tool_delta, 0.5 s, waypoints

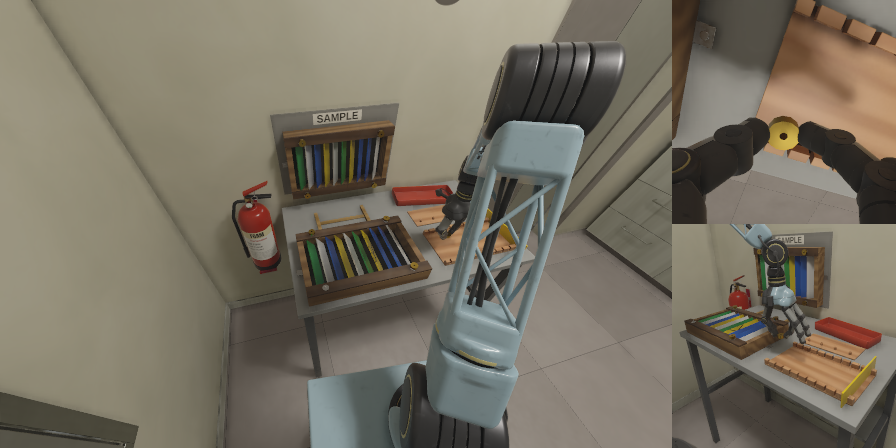R 434 690 657, 2 100 2, 85 -2 53, 21, tips 0 -24 175, 30 95 176, 0 20 178, -30 95 176. Base. Camera 796, 0 70 71, 100 0 0

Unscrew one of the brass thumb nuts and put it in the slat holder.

R497516567499500521486t500514495i500500500m500478491r500500500 B500500500
